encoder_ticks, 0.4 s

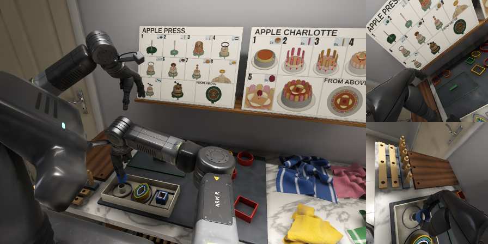R joints 90 -5 -82 78 69 -77 39, 444 183 955, -13 -13 -98, 69 70 -19, 28, tips 15 25 124, 24 68 125, 6 68 125, -10 41 58, -22 41 52. L joints 112 32 -71 84 74 -97 49, 554 153 1205, 0 0 -100, -100 0 0, 96, tips 15 12 123, 23 -106 124, 6 -106 125, -10 -40 66, -21 -39 60. Torso joints 269. Base. Camera -76 -231 1505, 83 27 -48, 30 -95 -2
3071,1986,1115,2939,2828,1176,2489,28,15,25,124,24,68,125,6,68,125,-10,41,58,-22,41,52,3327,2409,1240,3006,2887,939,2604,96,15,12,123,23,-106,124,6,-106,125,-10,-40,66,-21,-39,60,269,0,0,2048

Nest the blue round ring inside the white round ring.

3097,1975,1069,2932,2866,1203,2510,13,16,41,120,23,60,123,6,62,123,-10,42,56,-21,42,51,3329,2408,1240,3005,2888,938,2604,96,15,12,123,23,-106,124,6,-106,125,-10,-41,66,-21,-39,59,268,0,0,2048
